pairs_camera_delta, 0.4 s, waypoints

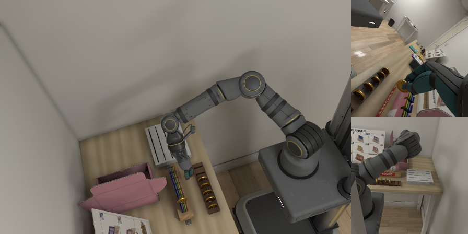R 48 212 1350, 15 64 75, 27 71 -66, 0, tips 14 35 104, 18 46 105, 3 45 105. Base. Camera 2195, -12 -57 -82

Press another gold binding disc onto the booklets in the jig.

position x=-34 y=+53 z=-36 rotation rx=-0.2 ry=+0.0 rz=+0.1 thumb thumb_x=+5 thumb_y=+36 thumb_z=-24 index index_x=-2 index_y=-24 index_z=-14 middle middle_x=+1 middle_y=-14 middle_z=-8 | base forward=+0 left=+0 turn_left=+0.0
